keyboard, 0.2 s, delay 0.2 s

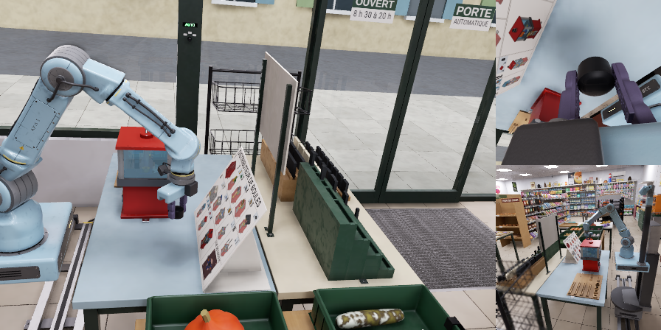R -129 634 1049, 0 100 0, -54 0 -84, 35. Base. Camera 1625, 4 42 91, 100 -9 0

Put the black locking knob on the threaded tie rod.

> a19 r20 w36 q8 x35
